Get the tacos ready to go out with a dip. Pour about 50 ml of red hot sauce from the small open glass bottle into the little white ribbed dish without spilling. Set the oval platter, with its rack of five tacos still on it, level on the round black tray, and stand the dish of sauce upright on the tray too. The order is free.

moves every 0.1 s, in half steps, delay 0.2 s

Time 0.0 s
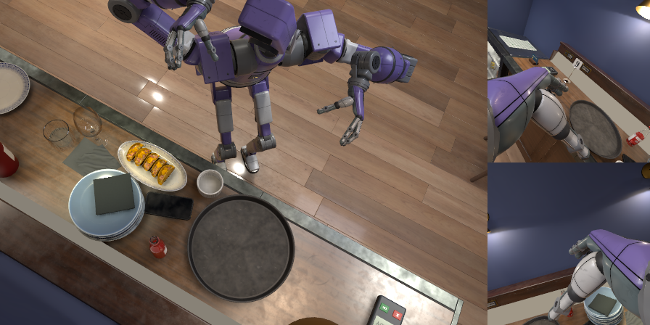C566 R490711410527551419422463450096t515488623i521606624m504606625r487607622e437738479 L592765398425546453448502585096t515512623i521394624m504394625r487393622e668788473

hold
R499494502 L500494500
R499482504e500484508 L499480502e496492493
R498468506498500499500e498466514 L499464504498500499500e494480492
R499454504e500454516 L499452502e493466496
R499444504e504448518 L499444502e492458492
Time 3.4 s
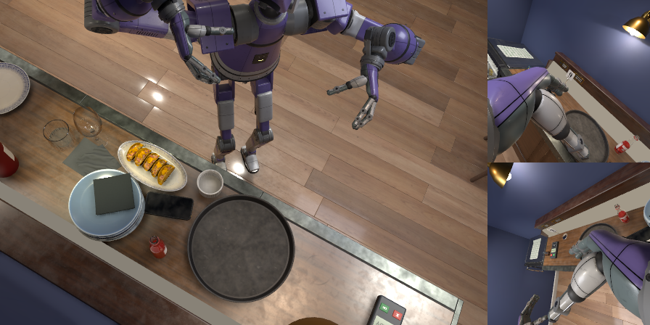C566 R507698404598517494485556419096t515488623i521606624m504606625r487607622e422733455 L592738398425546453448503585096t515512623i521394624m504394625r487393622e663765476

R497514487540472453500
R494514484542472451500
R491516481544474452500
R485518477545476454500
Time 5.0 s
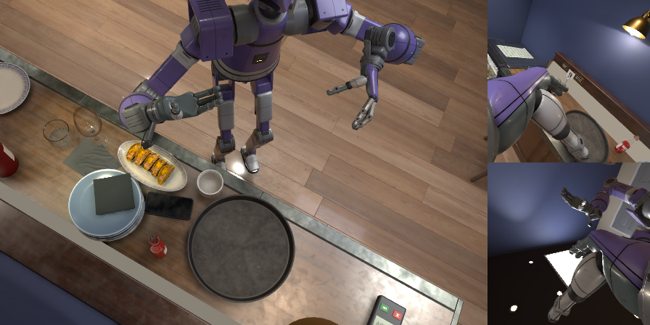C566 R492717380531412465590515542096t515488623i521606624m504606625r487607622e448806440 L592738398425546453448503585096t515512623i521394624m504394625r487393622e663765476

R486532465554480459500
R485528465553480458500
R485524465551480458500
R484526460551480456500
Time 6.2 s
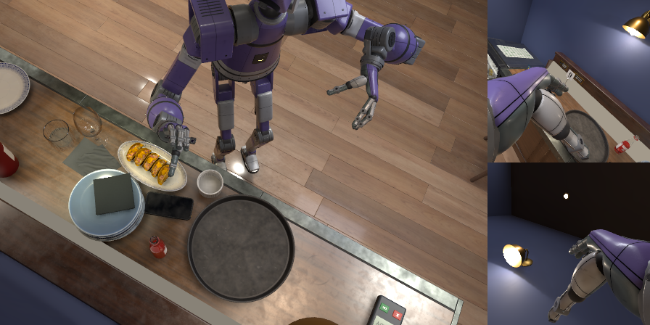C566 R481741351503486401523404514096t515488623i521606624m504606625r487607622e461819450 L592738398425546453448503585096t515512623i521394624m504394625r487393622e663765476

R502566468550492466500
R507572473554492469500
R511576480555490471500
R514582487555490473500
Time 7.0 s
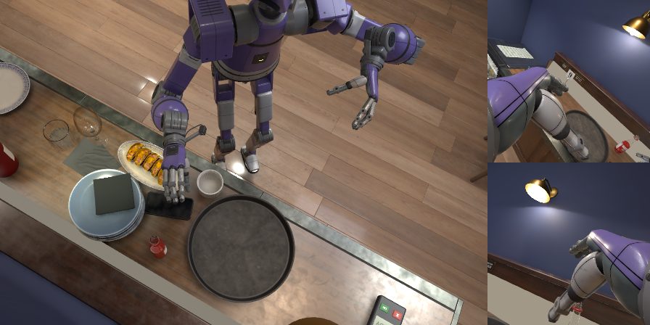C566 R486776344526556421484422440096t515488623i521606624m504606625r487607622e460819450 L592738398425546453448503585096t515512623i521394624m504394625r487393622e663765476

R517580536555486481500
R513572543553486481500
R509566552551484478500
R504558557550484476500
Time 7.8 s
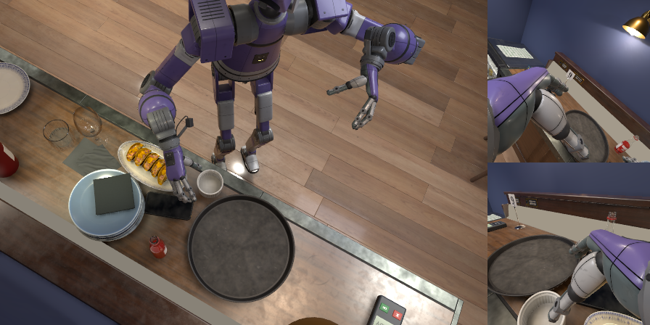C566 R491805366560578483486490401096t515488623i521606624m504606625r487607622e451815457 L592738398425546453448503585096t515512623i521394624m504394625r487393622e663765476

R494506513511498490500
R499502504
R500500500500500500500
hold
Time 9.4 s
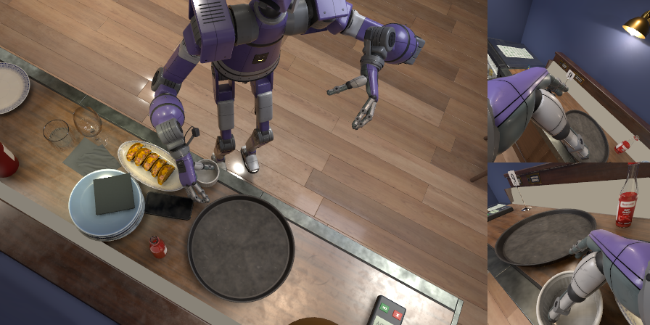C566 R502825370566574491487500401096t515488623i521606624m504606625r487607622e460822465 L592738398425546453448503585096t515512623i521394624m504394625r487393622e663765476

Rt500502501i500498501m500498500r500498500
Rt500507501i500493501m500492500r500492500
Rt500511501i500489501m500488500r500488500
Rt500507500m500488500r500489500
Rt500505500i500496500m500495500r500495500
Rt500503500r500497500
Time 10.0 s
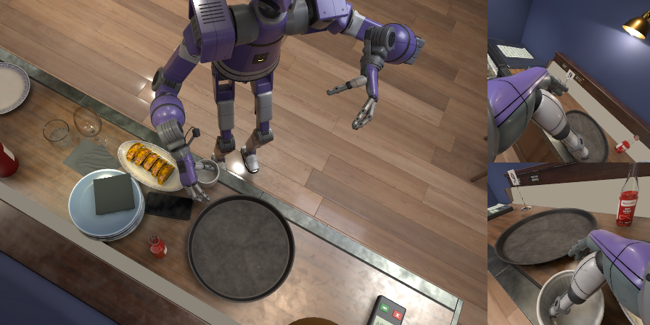C566 R502825370566574491487500401084t515497624i521596626m504597625r488597622e460822465 L592738398425546453448503585096t515512623i521394624m504394625r487393622e663765476

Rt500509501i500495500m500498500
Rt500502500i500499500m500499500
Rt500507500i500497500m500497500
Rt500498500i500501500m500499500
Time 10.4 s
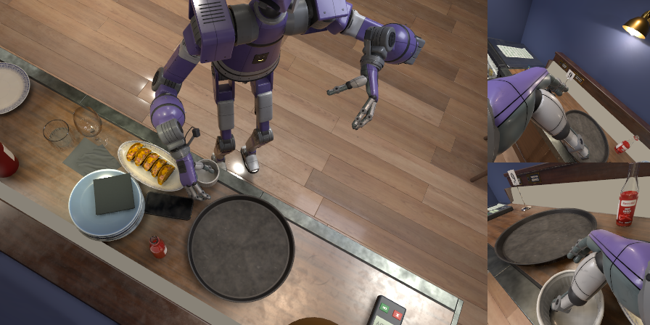C566 R502825370566574491487500401073t515503625i521592626m504592625r488592622e460822465 L592738398425546453448503585096t515512623i521394624m504394625r487393622e663765476

Rm499500500
Ri500501500m500501500
hold
Rt500497500i500503500m500503500r500503500
R498488501t500492500i500508500m500508500r500508500
R494474500t500497500i500502500m500503500r500503500
R489462501t500494500i500505500m500506500r500506500e491494485
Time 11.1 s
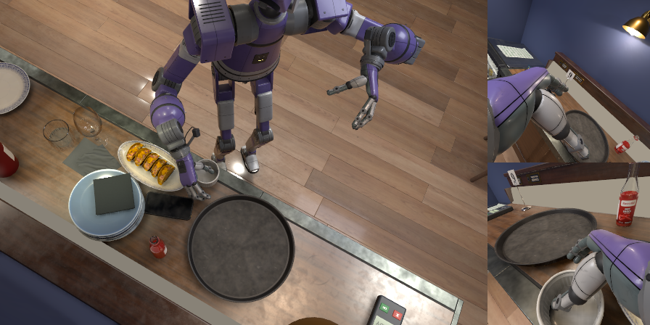C566 R501824370566574491487500401082t515499625i521596626m504595625r488596622e459821465 L592738398425546453448503585096t515512623i521394624m504394625r487393622e663765476

R487458503t500491498i500508499m500509500r500509500
R484460512501496502500
R479468523501492504500
R479484534500488506500
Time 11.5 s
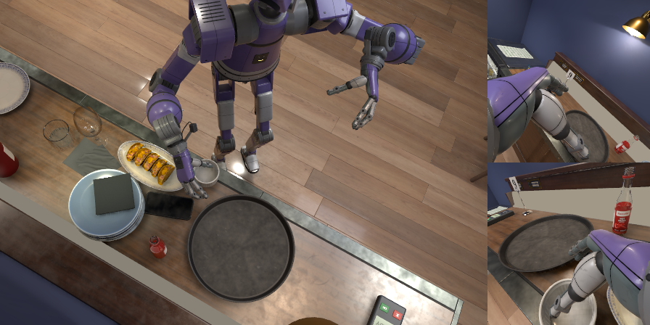C566 R499816370566574491487500401096t515491624i521604625m504603626r487604622e458820463 L592738398425546453448503585096t515512623i521394624m504394625r487393622e663765476

R482500537500486508500
R492518529500490508500
R504530518501494504500
R511538507
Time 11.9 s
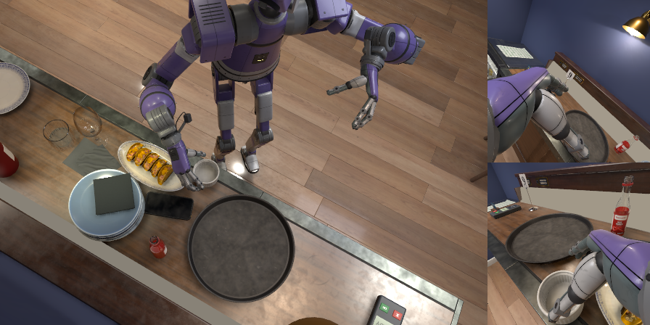C566 R495815378562578497496499400096t515487623i521604625m504606625r487607622e452817467 L592738398425546453448503585096t515512623i521394624m504394625r487393622e663765476

R514538502
R513534499
R512526501
R506516500
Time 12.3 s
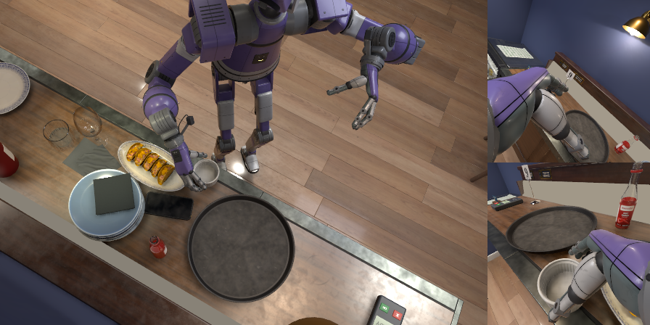C566 R497823379562579498498500400096t515487623i521604625m504606625r487607622e455819470 L592738398425546453448503585096t515512623i521394624m504394625r487393622e663765476

hold
hold
Rt500506502i500498501m500498500r500498500
Ri500493501m500492500r500492500
Ri500489501m500488500r500489500
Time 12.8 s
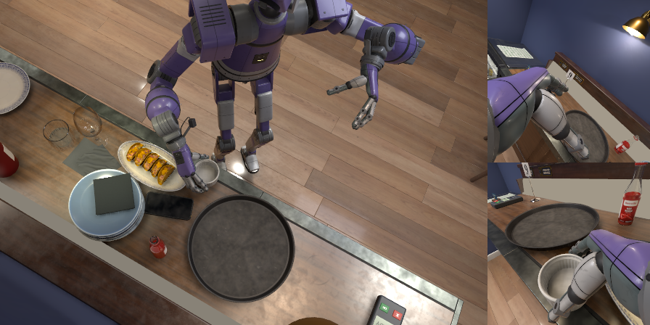C566 R498825379562579498498500400096t515487623i521604625m504606625r487607622e456819471 L592738398425546453448503585096t515512623i521394624m504394625r487393622e663765476

Rt499500500i500491500m500489500r500489500
Rt500506502i500502500m500503500r500498500
Rt500509502
Rt500513503i500499500m500502500r500501500
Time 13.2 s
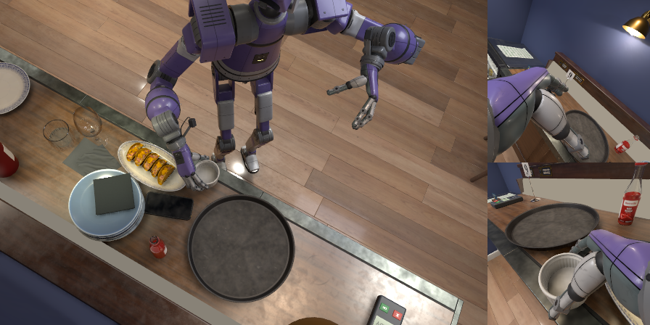C566 R498825379562579498498500400091t515489623i521595626m504595625r488594622e456819471 L592738398425546453448503585096t515512623i521394624m504394625r487393622e663765476

Rt499508502i500493501r500497500
Rt499504501
hold
Rt499506501
hold
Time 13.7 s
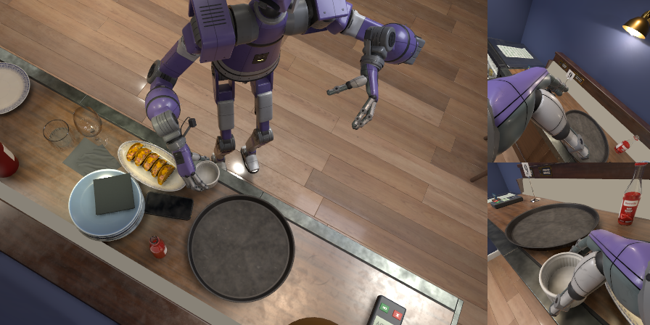C566 R498825379562579498498500400089t516494625i521598626m504598625r488593622e456819471 L592738398425546453448503585096t515512623i521394624m504394625r487393622e663765476

R503492495
R505480489t499506501i499493501m500499500
R507466481t501507501m500498500
R508458477t502508501i500492501
R509456473500502500500t502510502i500492501m500498500r500499500
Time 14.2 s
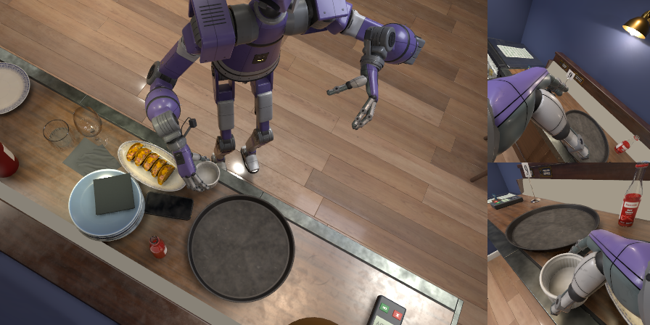C566 R499823378562579498498500400086t514496625i521597626m504598625r488593622e455819469 L592738398425546453448503585096t515512623i521394624m504394625r487393622e663765476

R511456468500504500500t501511501i500490501m500497500e500494446
R516462455500510500500t501512501i500489501m500496500e510496439
R524468440500516500500t501513501r500499500
R530478425500526500500t502514502i500488501m500496500
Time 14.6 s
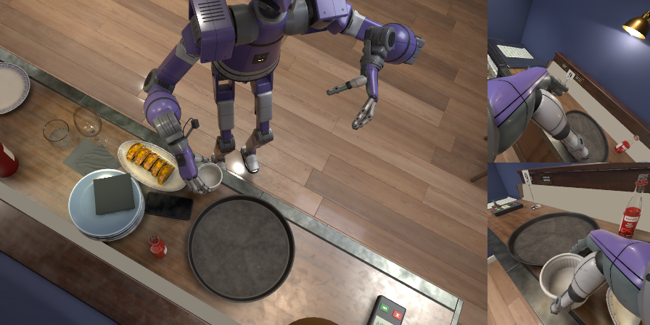C566 R501813371562579497495500400083t515498625i521596626m504596625r488593622e455817455 L592738398425546453448503585096t515512623i521394624m504394625r487393622e663765476

R532490418500532500500
R535498416500534500500
R535498414498536499500
R536498412498538499500
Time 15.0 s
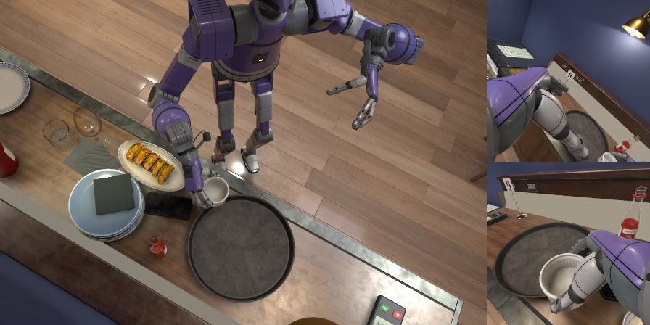C566 R507809354560579485476500403083t515498625i521596626m504596625r488592622e463817440 L592738398425546453448503585096t515512623i521394624m504394625r487393622e663765476

R536498412500538500500
R538498413500538500500
R538500411499538502500
R538500413499536502500
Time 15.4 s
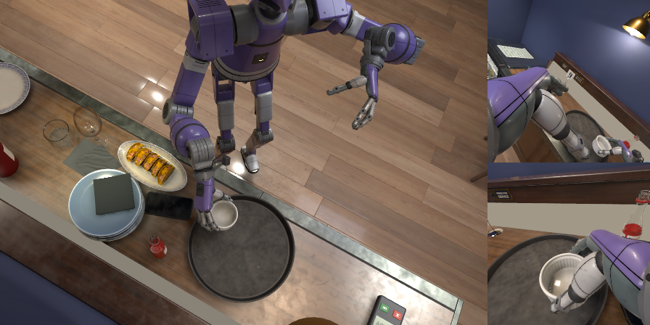C566 R514809337555579471453500412083t515498625i521596626m504596625r488592622e474816429 L592738398425546453448503585096t515512623i521394624m504394625r487393622e663765476

R540498413498536499500
R540498413498536499500
R539500415500536500500e562436440
R535506422500532500500e540426442
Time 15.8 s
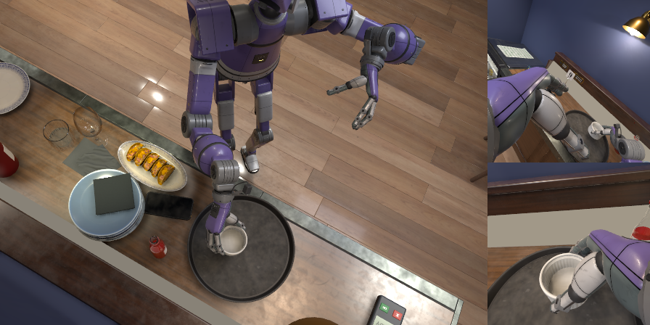C566 R522809315544578456429500430083t515498625i521596626m504596625r488592622e496807413 L592738398425546453448503585096t515512623i521394624m504394625r487393622e663765476

R529514431499526502500e538428452
R520526449499516502500
R515534467
R512532478
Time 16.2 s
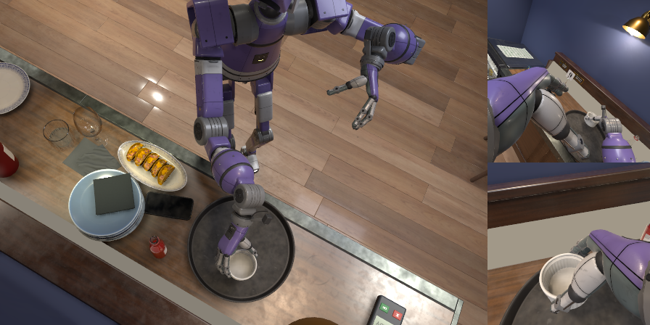C566 R528810298533579448416500446083t515498625i521596626m504596625r488592622e505792403 L592738398425546453448503585096t515512623i521394624m504394625r487393622e663765476

R507526487
R503516495
hold
R500500500
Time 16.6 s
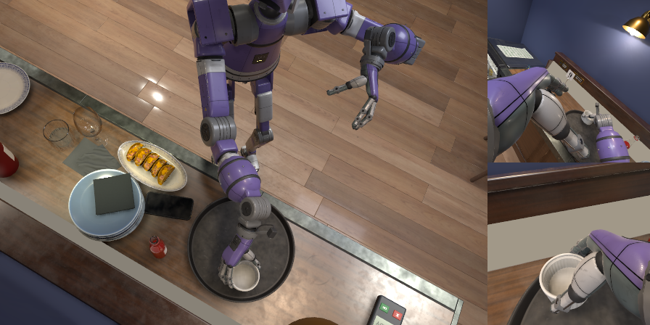C566 R530817294532579448415500447083t515498625i521596626m504596625r488592622e508789402 L592738398425546453448503585096t515512623i521394624m504394625r487393622e663765476

hold
R500502500
R500508500
R500516500t500514501i500487501
R500522500
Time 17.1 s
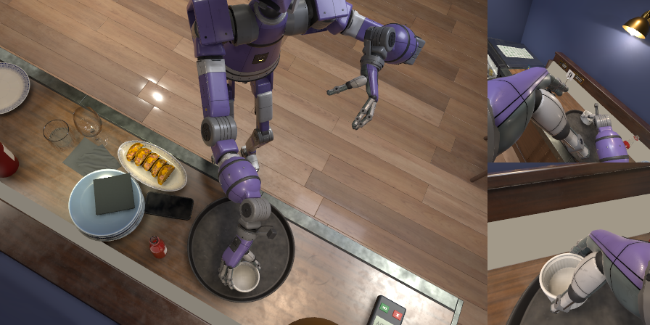C566 R530817293532579447415500447083t515498625i521596626m504596625r488592622e508789402 L592738398425546453448503585096t515512623i521394624m504394625r487393622e663765476

R500524500
R501522502
R501518502t501511501i500491501m500497500
R500512500t500504501i500496501m500499500
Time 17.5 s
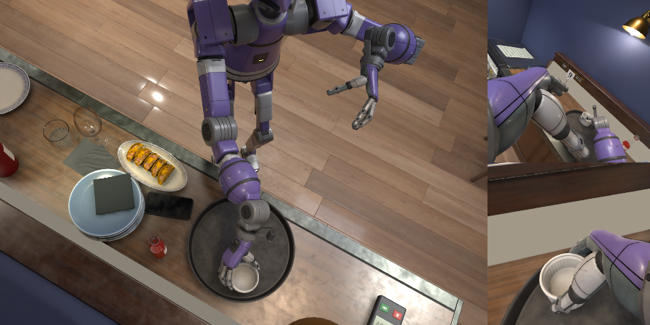C566 R530822293532579447415500447082t515498625i521595626m504595625r488592622e508790402 L592738398425546453448503585096t515512623i521394624m504394625r487393622e663765476

Rt500499500i500501500m500501500
Rt500499500m500502500r500502500
Rt500499500i499502500m500502500r500503500
Rt500499500i499502500m500503500r500504500
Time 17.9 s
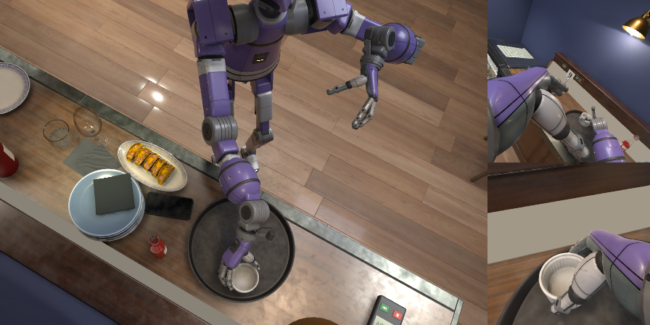C566 R530823293532578447415499447086t515496624i522596626m504596625r488592622e509790403 L592738398425546453448503585096t515512623i521394624m504394625r487393622e663765476

Rt500496500i500502501m500506500r500506500
Rt500494499i500508499m500508500r500511500
Rt500494499i500508498r500510500
Rt500496499m500504500
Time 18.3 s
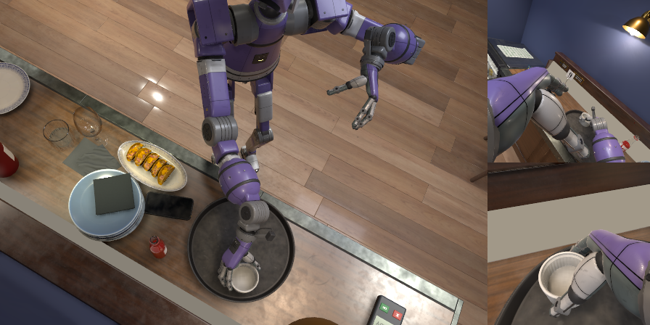C566 R530824293532579447415500447095t515491624i521601626m504601625r488598622e509790403 L592738398425546453448503585096t515512623i521394624m504394625r487393622e663765476

hold
Rt500501500i500499500
hold
hold
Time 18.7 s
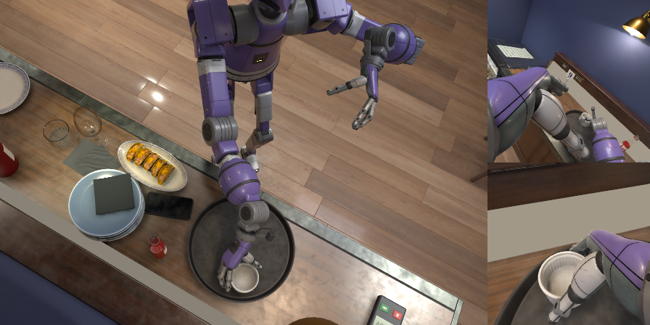C566 R530824293532579447415500447096t515486622i521608623m504606626r487606622e509790403 L592738398425546453448503585096t515512623i521394624m504394625r487393622e663765476

hold
hold
Rt501502501
hold
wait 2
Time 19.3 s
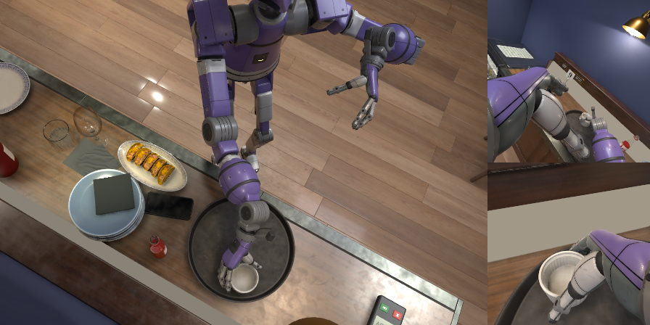C566 R530824293532579447415500447096t516488623i521606624m504606626r487606622e509790403 L592738398425546453448503585096t515512623i521394624m504394625r487393622e663765476

R497486503
R494470509
R490454514t499499500
R486442521498502499500t499500500i500499501m500499500
R473434530494506498500
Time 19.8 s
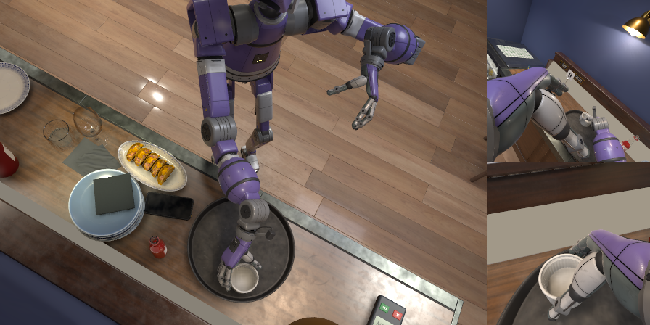C566 R529820295532579447415500447096t516489623i521606624m504607626r487606622e506792403 L592738398425546453448503585096t515512623i521394624m504394625r487393622e663765476

R461436539490512497500i500498501m500498500r500498500
R449460544486520498500e460538525
R445490543482526499500t500502501i500497501m500498500
R441504542478528498500m500498500r500499500
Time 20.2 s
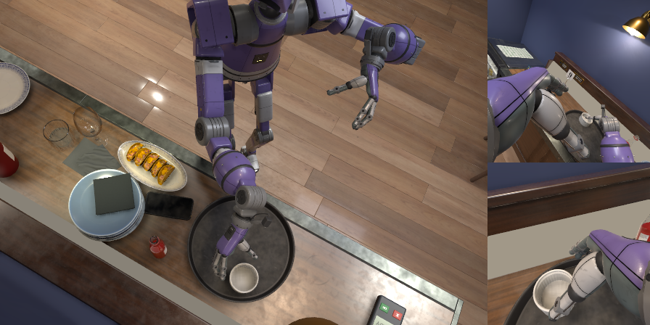C566 R523806302530575441412498453096t515489623i521605625m504605625r488605622e499799407 L592738398425546453448503585096t515512623i521394624m504394625r487393622e663765476

R442506538478528498500t500503501m500498500r500499500
R444506539478528498500t500504501i500498500m500499500r500498500
R442506540478530498500t500508502i500496501m500498500r500497500
R442508540478530498500t500501500i500499500m500500499
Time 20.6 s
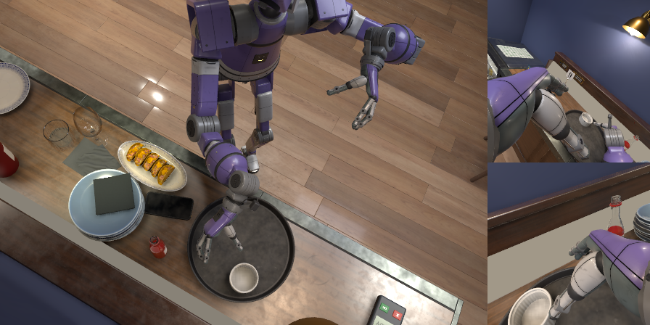C566 R510806310517564425404493472096t515492624i521602625m504603625r488604622e493809416 L592738398425546453448503585096t515512623i521394624m504394625r487393622e663765476

R444508539478528498500t500504501i500498501m500498500r500497500e477526533
R444508539478528498500t500498499i500499499m500498500r500499500
R444506539478530498500t500499500r500497500
R444506539478530498500t500505501i500497501m500498501
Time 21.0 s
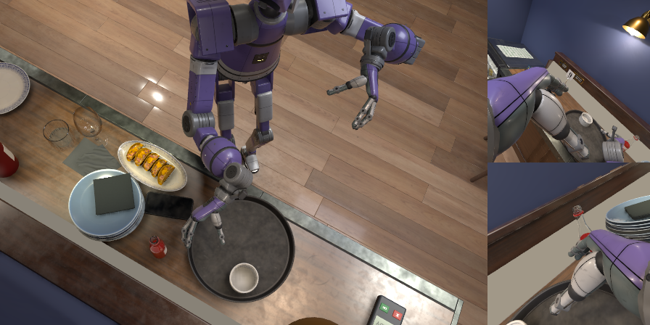C566 R499806318503552415401492492090t515496625i521600626m504602625r488601622e490814422 L592738398425546453448503585096t515512623i521394624m504394625r487393622e663765476

R445508537478528498500t500502499i500503498m500495500r500497500
R447508536480526499500t500501499m500496500
R448506534480526499500t500499498i500501498m500496499r500498500e487510519
R455504529482524497500i500497500
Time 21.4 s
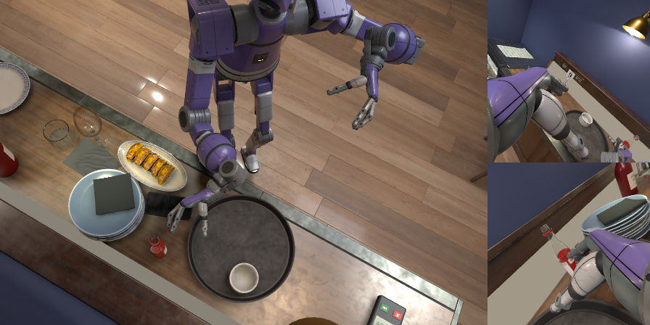C566 R484807327483535408401495516082t515499625i521597627m504597626r488597622e486819430 L592738398425546453448503585096t515512623i521394624m504394625r487393622e663765476

R464504526486520498500t500504501i500497501m500498500r500498500
R475504518490514499500t500501500i500497500
R482504512494510500500
R490502506
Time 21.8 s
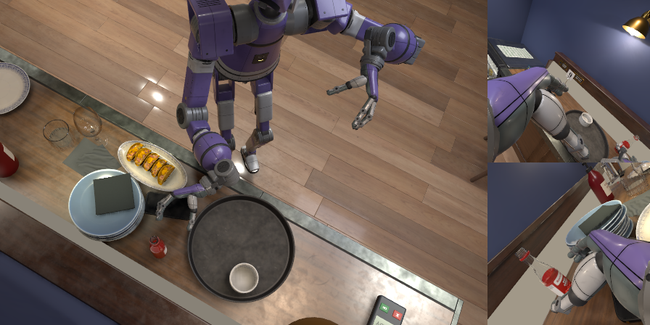C566 R475808333469524408405499532080t515500625i521595626m504594625r488595622e484820433 L592738398425546453448503585096t515512623i521394624m504394625r487393622e663765476

Rm500501500
hold
hold
R497504489t500501500m500499500r500499500
R492508477t500502500i500498500m500498500r500498500
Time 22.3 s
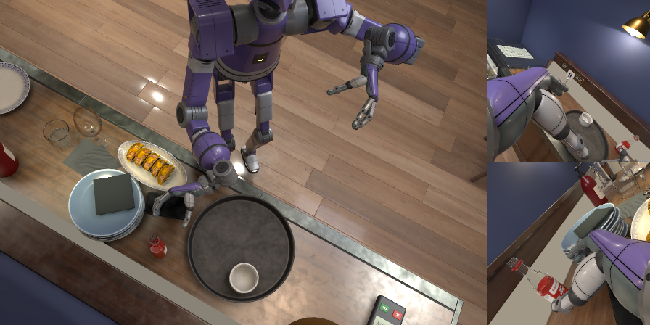C566 R473808334466522409406500535080t515499624i521594625m504594625r488595622e484821433 L592738398425546453448503585096t515512623i521394624m504394625r487393622e663765476

R488512466t500506500i500497500
R484516459t500503500m500498500
R483518454t500505500i500498500m500498500r500498500
R484518452t500501500i500498500m500497500
